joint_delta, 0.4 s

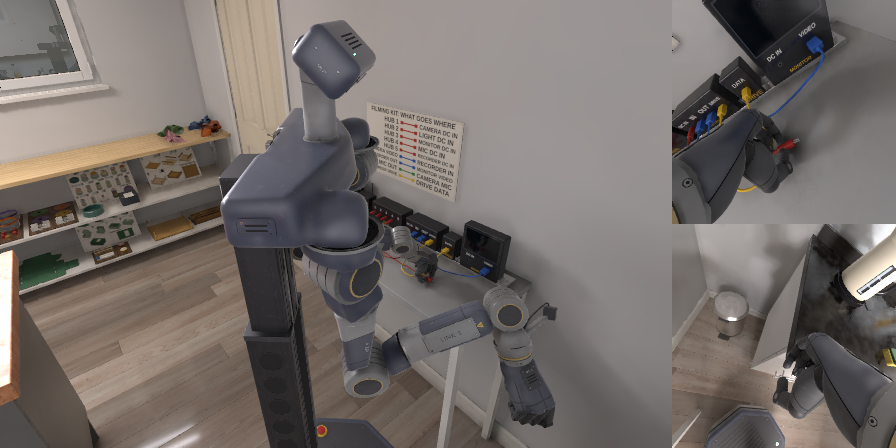R joints -45 13 36 105 -30 -102 62, 429 -186 109, -4 22 -97, 46 -86 -21, 6, tips 17 32 106, 18 62 108, 6 43 74, -10 40 66, -22 39 59. L joints -17 -30 29 108 -9 -50 47, 313 362 -1, 5 -5 -100, -69 -72 0, 0, tips 17 -39 104, 18 -58 107, 6 -44 64, -10 -41 57, -22 -41 52. Torso joints 723. Base. Camera 128 -698 835, -10 86 -49, 100 8 -5

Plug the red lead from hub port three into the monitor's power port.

R501501500499500501499499t499500500i500500500m500500500r500500499l500500500 L503616474557432312530500t505473480i507528477m500499498r500499499l500500499
